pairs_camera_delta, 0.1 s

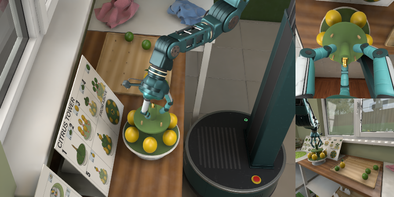R 17 39 1488, -4 68 74, 52 -61 59, 44, tips 0 -30 152, 26 15 152, -27 15 152. Base. Camera 1320, 4 -68 -74

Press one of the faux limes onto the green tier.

position x=+1 y=-12 z=-13 grip=+1 thumb thumb_x=+0 thumb_y=+0 thumb_z=+0 index index_x=+0 index_y=+0 index_z=+0 middle middle_x=+1 middle_y=+0 middle_z=+1 | base forward=+0 left=+0 turn_left=+0.0
